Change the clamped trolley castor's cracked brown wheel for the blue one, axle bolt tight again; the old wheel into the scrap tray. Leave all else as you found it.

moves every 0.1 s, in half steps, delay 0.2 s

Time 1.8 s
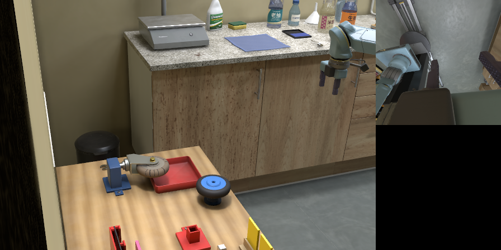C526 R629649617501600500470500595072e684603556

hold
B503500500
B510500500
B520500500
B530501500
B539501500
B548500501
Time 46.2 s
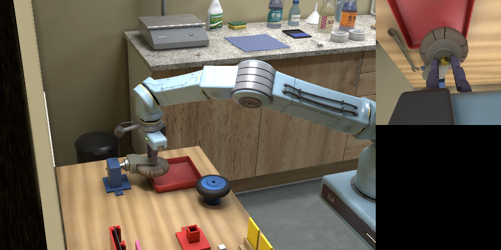C526 R475675547500600500532500405023e540597505

R508502497498604500500e497524470
R506500495500588500500
R501500494500560500500
R499502494500532500500
R500500496
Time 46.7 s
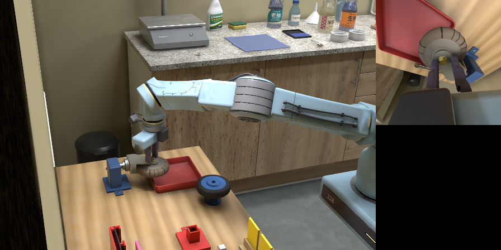C526 R477675547500600500442500419023e539603497

R500498498500502500500
hold
hold
R500500498500500500477
hold
hold
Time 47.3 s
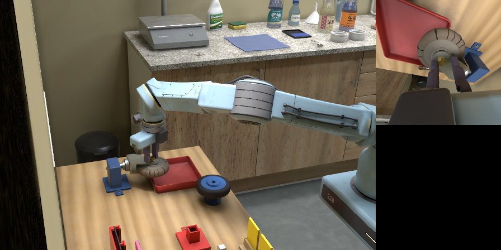C526 R477675546500600500434500425023e539605496

hold
hold
hold
R500500500500496500500
R498500500500484500500
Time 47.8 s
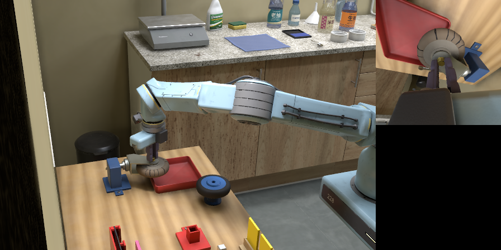C526 R477675546500600500434500425012e539605495

R498498500500466500500
R496498500500436500500
R494496501500410500500
R494496501500394500500
R494496499500390502500
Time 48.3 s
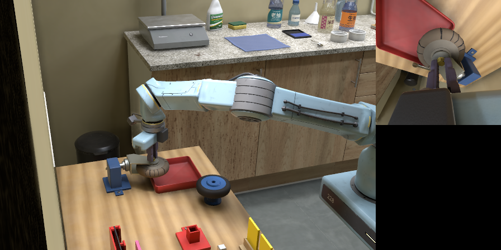C526 R477675546500600500457500410012e540602497

R494496499500390502500
R494496499502388500500
R496496496502388500500
R496498496500388500500
R498498496500388500500
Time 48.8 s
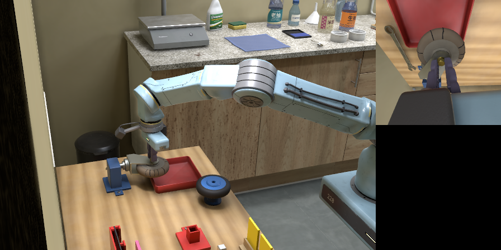C526 R475675546500600500557500418012e541596505

R498498496502388500500
R500498496502390500500
R500498496502390500500
R502498496502388500500
R502498498500388500500
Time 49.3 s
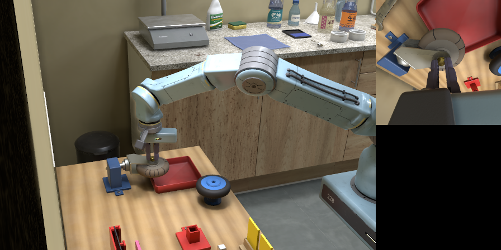C526 R475675544500600500600500509012e543591513

R504498498500388500500
R504498500502388502500
R504498500502390502500
R504498502500388500500
R504498502500388500500
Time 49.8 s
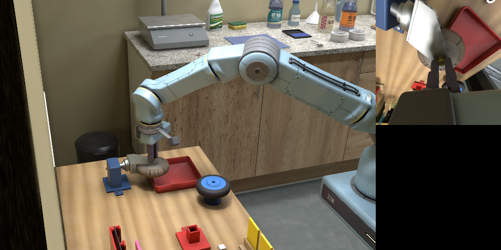C526 R476675543500600500540500592012e545587521

R504498504502388502500
R504498504500388502500
R503498506500388500500
R503498506500390500500
R501498506500394500500
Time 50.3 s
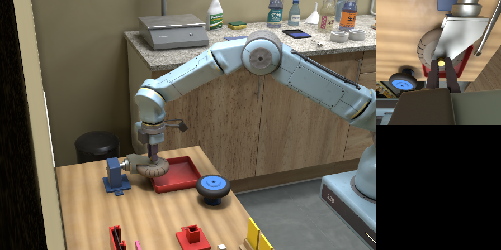C526 R477674543500600500438500579012e548584530

R500496504500412502500
R500496504500434502500
R500496502500462500500
R500498500500486498500
R500498500500496500500
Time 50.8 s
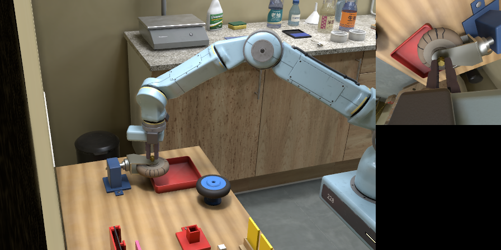C526 R477673545499600500400499501012e550584537

hold
hold
hold
R502496500
R500486500
R500470500
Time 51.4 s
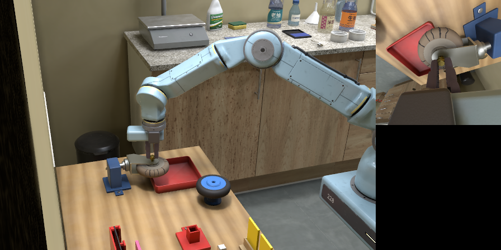C526 R477673545500600500400500495012e550584538

R502456498
R512450495
R525450488500498500500
R554466475500496498500
R579484462500496498500e548428481
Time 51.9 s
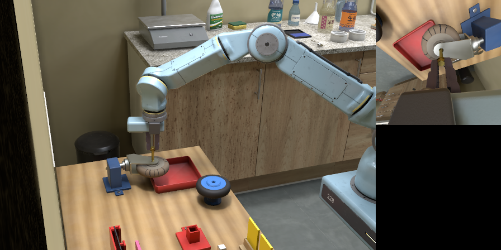C526 R478664544499600500400499495012e553579537

R596498454500496500500
R602504452500496500500
R606504452500494498500
R604504450500494498500
R588508457500496500500
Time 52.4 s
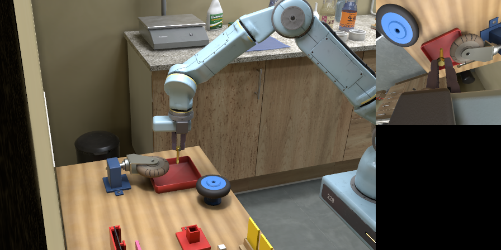C526 R500660534499600500400499491012e566561532

R569514467500496500500
R540514480
R517510490
R504506498
hold
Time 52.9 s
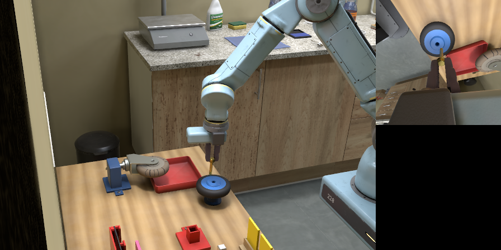C526 R521663524499600500401500486012e576551527

hold
R500500500
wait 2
R502506500
R504512502
R506520501
R506524501
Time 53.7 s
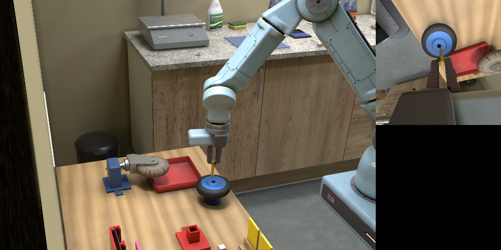C526 R522664523500600500401500487012e576551527

R502526500
R500528500
R500530500
R500530500
R500520500
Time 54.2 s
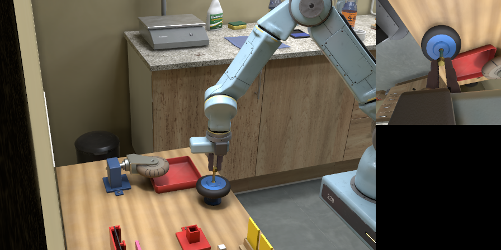C526 R523670523500600500401500487012e572554528

R500512500
hold
hold
R500502500500500500532
hold
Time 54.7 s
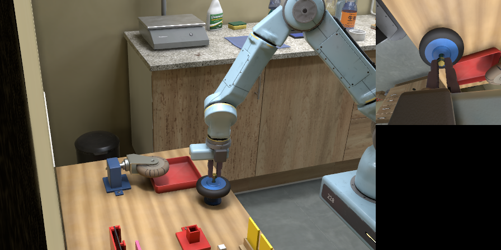C526 R523675523500600500401500487012e569557528

hold
hold
hold
hold
hold
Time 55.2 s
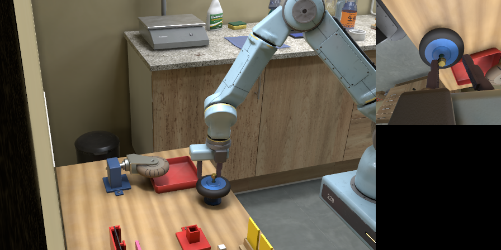C526 R523675523500600500401500486044e569557528

R502494500
R502488502
R493478511499500510500
R480472522496500524500
R467476535494500541500
R456486546493500553500
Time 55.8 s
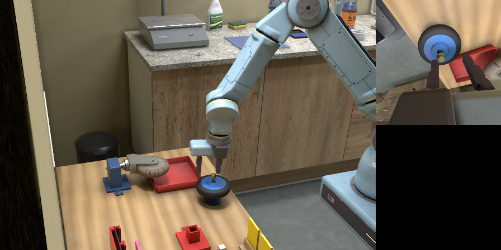C526 R522672525494600500401494486044e572555528

R451494549492500559500
R454502545491500557500
R460510540493498555500
R461514538493498553500e490546579
R465520536493500553500e490566605
